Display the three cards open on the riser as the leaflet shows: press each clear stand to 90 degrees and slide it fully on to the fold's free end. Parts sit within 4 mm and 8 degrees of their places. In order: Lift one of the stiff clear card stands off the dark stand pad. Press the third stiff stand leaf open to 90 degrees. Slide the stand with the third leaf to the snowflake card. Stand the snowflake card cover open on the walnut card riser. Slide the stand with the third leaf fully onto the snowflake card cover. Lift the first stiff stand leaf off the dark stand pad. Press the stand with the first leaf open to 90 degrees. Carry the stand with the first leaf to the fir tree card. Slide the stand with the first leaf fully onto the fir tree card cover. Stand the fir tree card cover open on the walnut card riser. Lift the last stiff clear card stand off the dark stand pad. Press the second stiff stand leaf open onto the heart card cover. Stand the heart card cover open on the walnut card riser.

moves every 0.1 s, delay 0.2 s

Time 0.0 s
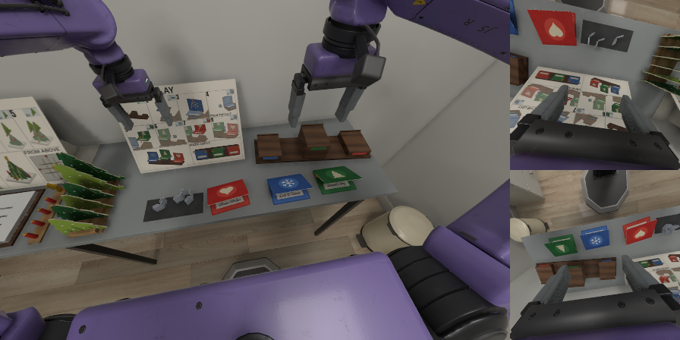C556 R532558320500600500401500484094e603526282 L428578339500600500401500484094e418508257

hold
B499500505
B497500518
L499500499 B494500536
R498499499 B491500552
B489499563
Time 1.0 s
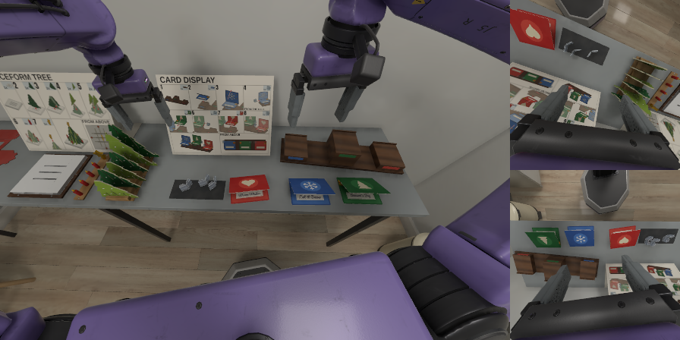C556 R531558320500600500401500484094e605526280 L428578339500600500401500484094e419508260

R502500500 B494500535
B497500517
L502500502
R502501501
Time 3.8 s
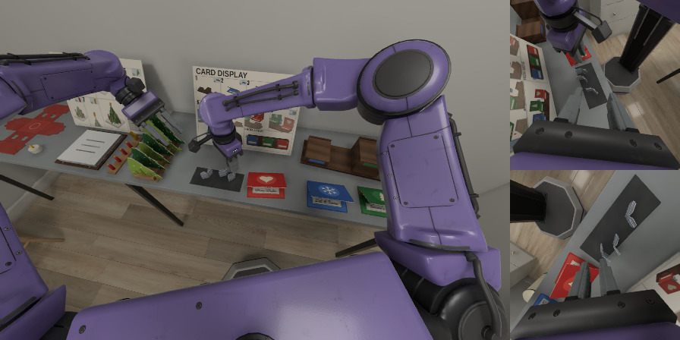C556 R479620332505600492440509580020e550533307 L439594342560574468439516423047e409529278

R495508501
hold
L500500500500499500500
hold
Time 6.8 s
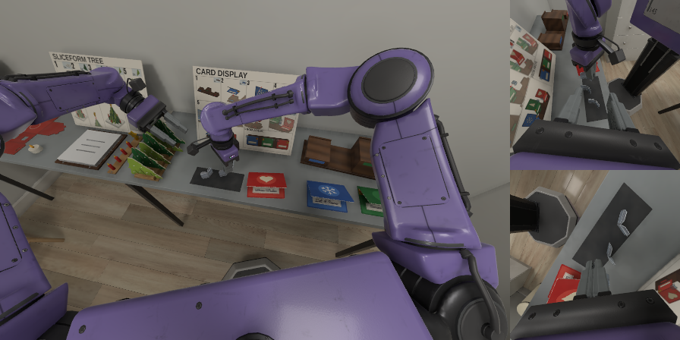C556 R475623334495600496441501580003e550535309 L443594343577557470458509410047e405536280

R501479510509483530500e563521503 L512497507484482485500
R501479510509483530500e560529502 L512497507484481485500
R501479510509483530500e557536500 L512497508485481485500
R502478510509483530500e553543498 L512497508485482486500
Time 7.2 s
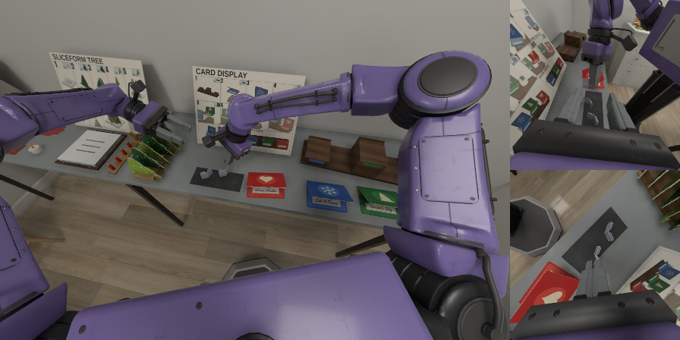C556 R476616337464593501431473567003e570538310 L447593345590538478478497403047e400540280

R502477509509484530500e548548496 L514498508486484487500
R503477509509484530500 L516499507487486489500
R503477509509484530500 L520500505490488491500
R504477508509483529500 L523501504493491494500
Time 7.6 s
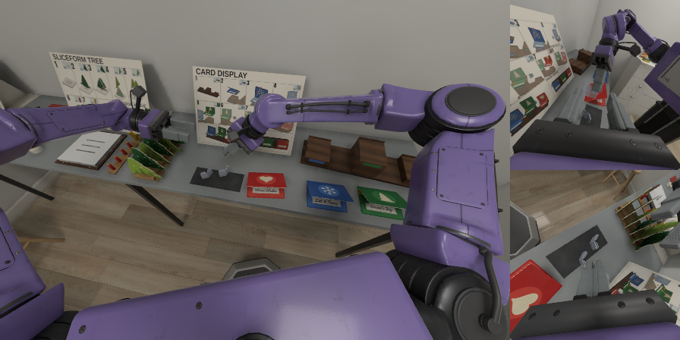C556 R476609340435576500434444549003e588550309 L451592348598520492496482402047e397541278

R505478508508485527500 L526502502496495496500
R505480507507486525500 L526502501
R504484506506489521500 L524503500
R502488504504491516500 L519502500
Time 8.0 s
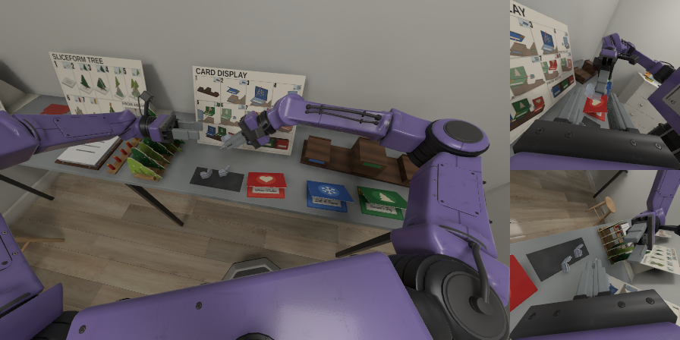C556 R477601343415552493448420531003e598567307 L458592349599512502505473404047e396541278

R501492501503494510500 L512501500
R500496500501497505500
L502500500
hold
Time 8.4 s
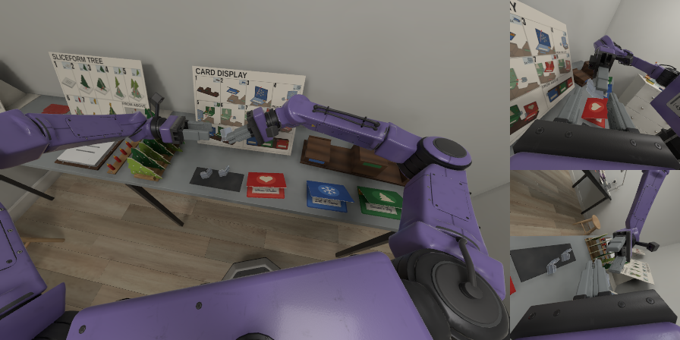C556 R478597344407535486462410521003e599576306 L465593349599511502505472404047e398541279

hold
L506501501
L511502502501500501500
L515502502
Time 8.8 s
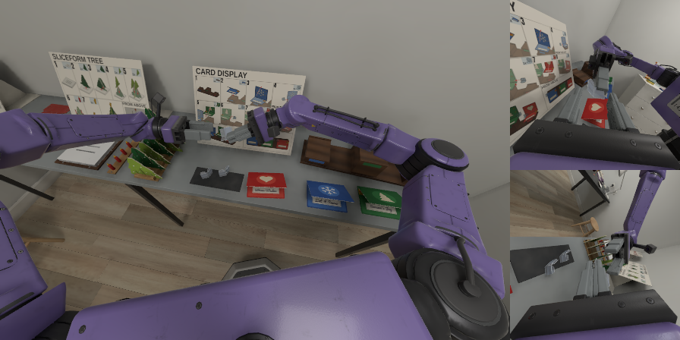C556 R478596344407534485464409521003e599577306 L466593349599511502505472404047e399541279

L515502501
L514502501500500501500
L512501500
L509501500
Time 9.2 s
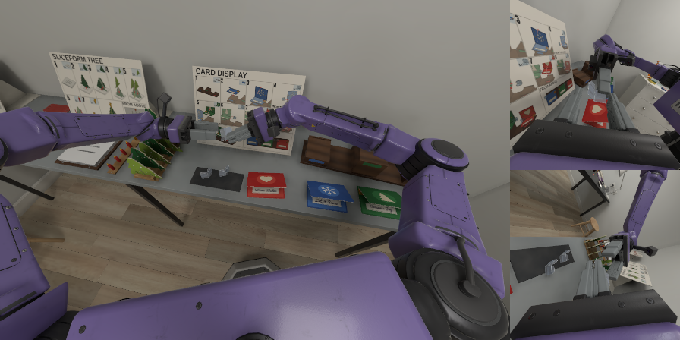C556 R478596344407534485464409521003e599577306 L470594350599512502505473404047e400541280

L505500500
hold
L500500500500500500460
L500500500500500500460
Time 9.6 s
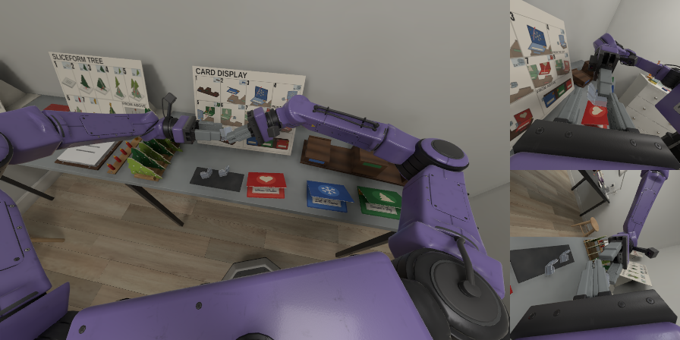C556 R478596344407534485464409521003e599577306 L473594350599512502506473404047e402540281

L500500500500500500460
L500500499500500500483
hold
hold
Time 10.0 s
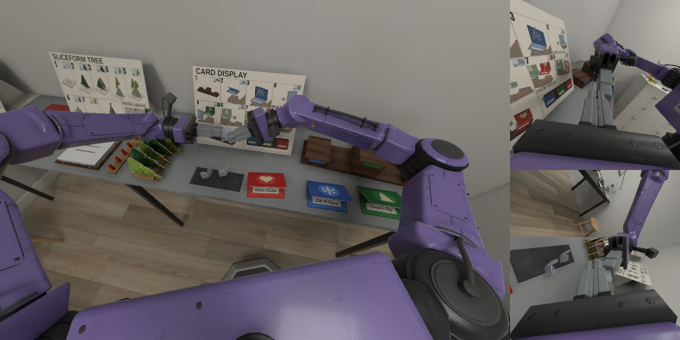C556 R478596344407534485464409521003e599577306 L473594350599512502506472404003e402540281

hold
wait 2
R500500499500500500516
hold
hold
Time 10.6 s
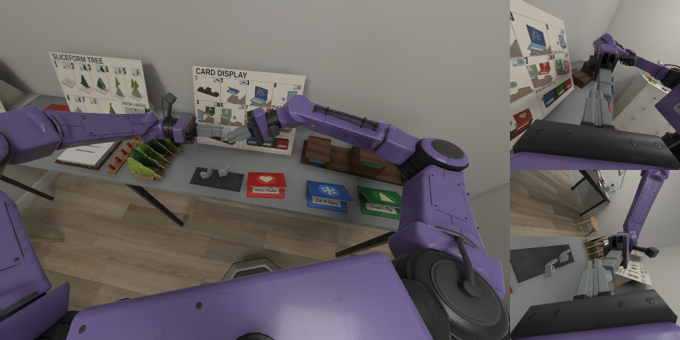C556 R478596345407534485464409521003e599577306 L473594350599512502505472404000e402540281

hold
R506497501
R517493503
R525490504e514500490
R528490504
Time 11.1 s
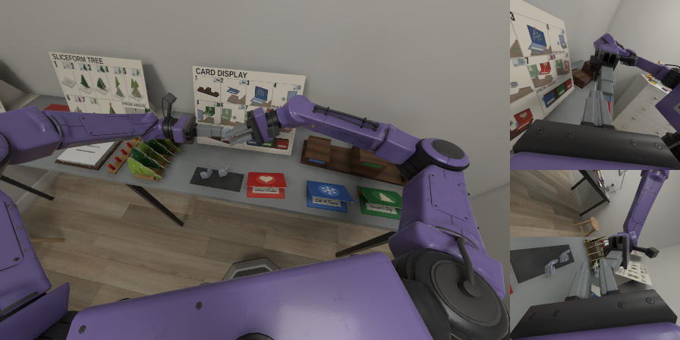C556 R479596344407534485464409521019e600577306 L473594350599512502506473404000e402540281

R522493503
R513495502
R505498501
hold
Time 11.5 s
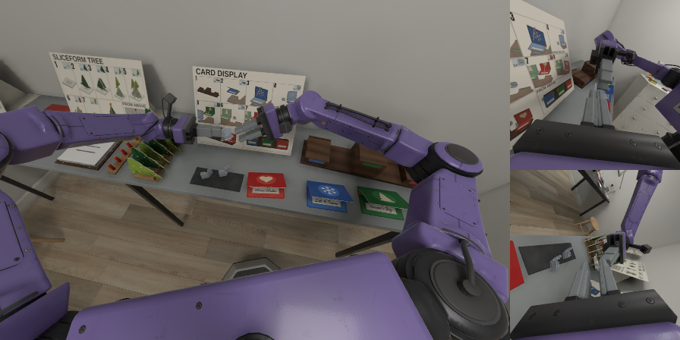C556 R486593346407534485464409521019e604577303 L473594350599512502506473404000e402540281

hold
hold
B500500499
B496500492
B489500477
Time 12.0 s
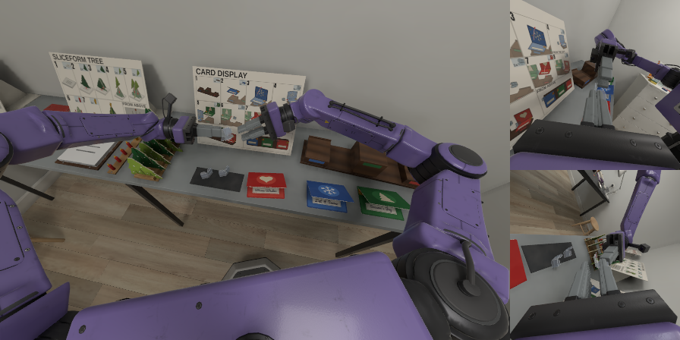C556 R488593346407534485464409521019e605576302 L473595350599512502506473404000e402540281

R502499499 L502499499 B480501461
B473501447
B468502437
R502499498 L502499499 B466502430
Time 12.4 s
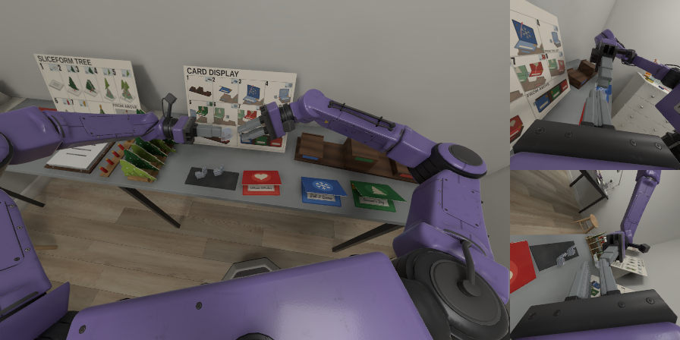C556 R488593346407534485463409521019e606576301 L473595350599512502506472404000e403540280

B465502428
B465502431
B468502436
B473502445
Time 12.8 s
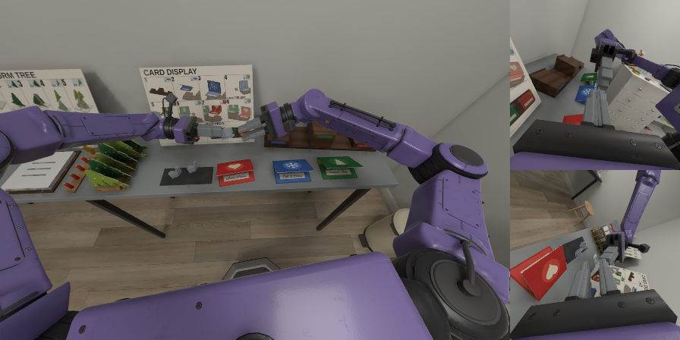C556 R488593346407534485464409521019e605576302 L473595350599512502506473404000e402540281

B480501460
R497501502 L497501501 B487501476
hold
R496501502 L496501501
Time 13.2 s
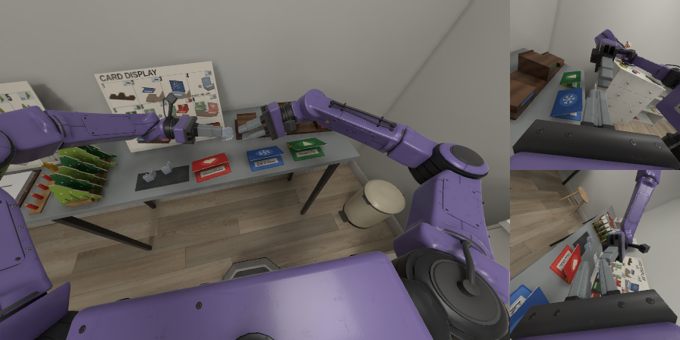C556 R488593346407534485464409521019e604576302 L473594350599513502506473404000e401540282

hold
hold
hold
hold
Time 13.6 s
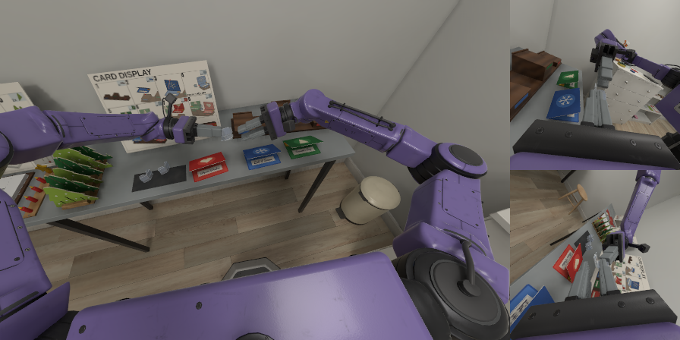C556 R488593346407534485463409521019e605576302 L473595350599512502506472404000e402540281

hold
hold
R509506502498507498540 L498502500501498502500
R520512503497515497500 L495503500502496503500
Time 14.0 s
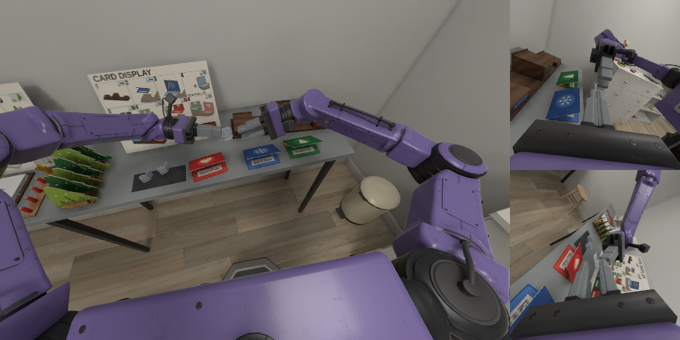C556 R488593346407534485464409521019e605576302 L473594350599512502506473404000e402540281

R534519505495525495500 L491506500503493506500
R542523506493531493500 L489508500504490508500
R547526507492535492500 L486509501505488509500
R549528507492536492500 L485510501506487510500
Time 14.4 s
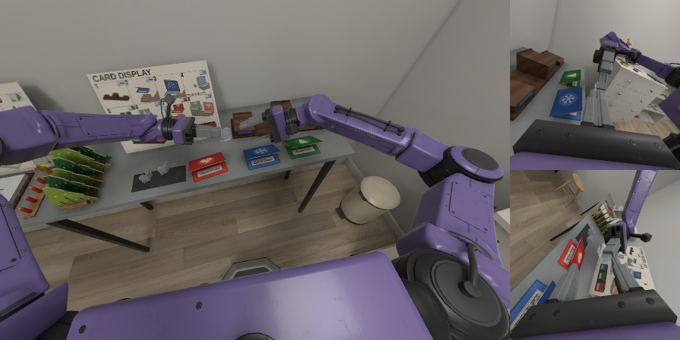C556 R493596347407536497464411528059e610575297 L472596350599515506510474404000e401539280

R548530508492535492500e527491462 L485510501506488510500
R544531508493533493500 L486509501505489509500
R534534509494528494500 L488507501504490508500
R521535510496521496500 L490506501503492506500
